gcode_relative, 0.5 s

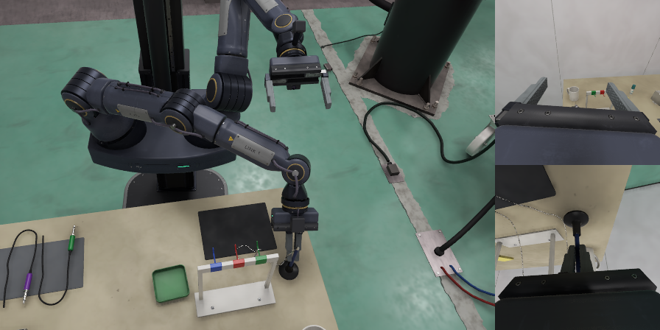R 532 343 77, 68 -2 -73, 2 100 -1, 8. L 327 333 412, 100 0 -9, -1 -100 -8, 110. Camera 954 116 1054, -58 11 -80, 8 99 8

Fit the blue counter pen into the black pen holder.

T1 G91 G1 X-0.1 Y0.1 Z-4.9 A0.0 B0.0 C0.0 S27.6
